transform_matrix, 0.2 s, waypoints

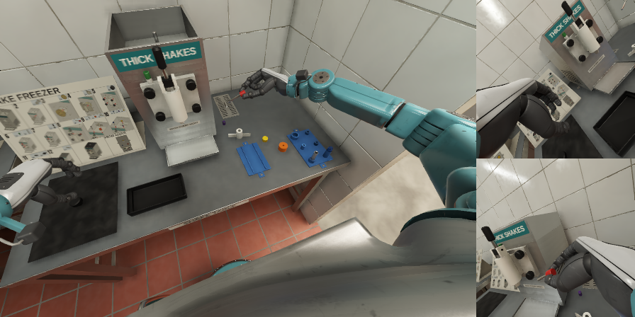R 596 -217 1001, 9 90 -42, 99 -2 15, 4, tips 15 33 124, 17 58 125, 6 45 62. L 449 278 969, 31 -5 -95, -94 16 -31, 36, tips 16 -21 124, 24 -72 125, 6 -72 125. Base. Camera 138 -25 1345, 53 -20 -82, -35 -94 0
right matrix: -0.129 0.988 0.085 0.596 0.427 -0.022 0.904 -0.217 0.895 0.153 -0.419 1.001; gripper: 0.004; thumb: 0.015 0.033 0.124; index: 0.017 0.058 0.125; middle: 0.006 0.045 0.062
left matrix: -0.171 -0.936 0.306 0.449 -0.985 0.163 -0.053 0.278 0.000 -0.311 -0.950 0.969; gripper: 0.036; thumb: 0.016 -0.021 0.124; index: 0.024 -0.072 0.125; middle: 0.006 -0.072 0.125
base: 0.000 0.000 0.000

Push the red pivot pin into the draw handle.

right matrix: -0.187 0.980 0.061 0.611 0.282 -0.006 0.959 -0.184 0.941 0.197 -0.276 1.023; gripper: 0.000; thumb: 0.017 0.050 0.119; index: 0.019 0.042 0.119
left matrix: -0.172 -0.936 0.306 0.449 -0.985 0.163 -0.053 0.278 0.000 -0.311 -0.950 0.968
